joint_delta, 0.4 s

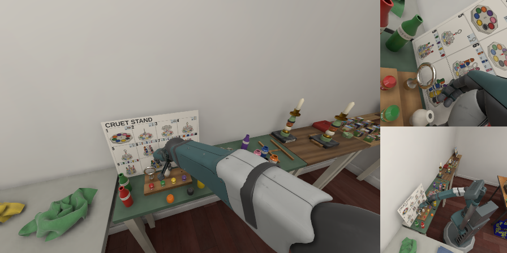R joints -63 11 104 23 -20, 318 502 85, 22 -1 -97, 20 98 3, 44, tips 15 18 125, 24 76 125, 6 76 125. Torso joints 399. Base. Camera 19 214 571, 74 38 -55, 46 -89 0

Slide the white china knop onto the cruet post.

R500511516473501499t501500500i500500500m500501500 B500500500
